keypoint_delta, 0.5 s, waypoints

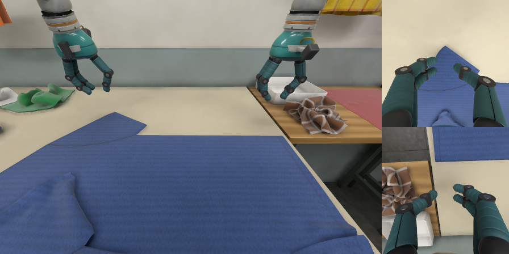R 232 171 399, -1 100 0, -100 -1 -1, 31, tips 0 -25 146, 12 24 147, -12 24 147. L -273 166 435, 1 98 21, 100 -2 1, 31, tips 0 25 146, 12 -23 147, -12 -24 147. Base. Head 0 35. Camera 1058, 0 58 81, 100 0 0

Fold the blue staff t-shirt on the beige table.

R500501500501500501501501501t500500500i500500500m500500500 L500501501505500499496500499t500500500i500500500m500500500 B522500500
